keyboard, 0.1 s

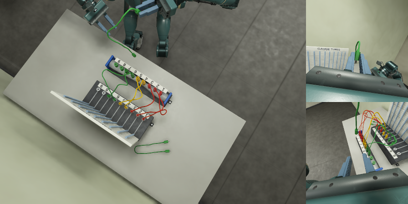R -206 856 466, 59 61 -53, -67 1 -74, 34. L -47 631 415, -88 -8 -47, -47 0 88, 15. Base. Camera 1187, 0 99 13, 100 0 0

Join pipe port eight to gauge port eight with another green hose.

L> x15 B -1 -1 0.1
